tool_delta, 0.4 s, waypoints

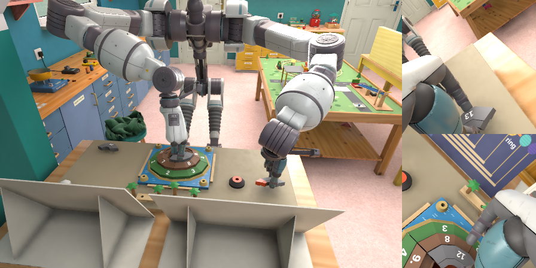R -81 526 755, -5 94 33, 10 33 -94, 24, tips 22 26 153, 23 86 154, 9 55 80. L 241 591 675, 0 100 -5, -15 -5 -99, 12, tips 22 -35 153, 23 -82 155, 9 -54 83. Base. Camera 648, 0 52 85, 100 0 0

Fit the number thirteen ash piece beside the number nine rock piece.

R419440489487500499499t500502500i499502500m500500512 L394464471489496523488t501489497i502512497m500499496 B500500500
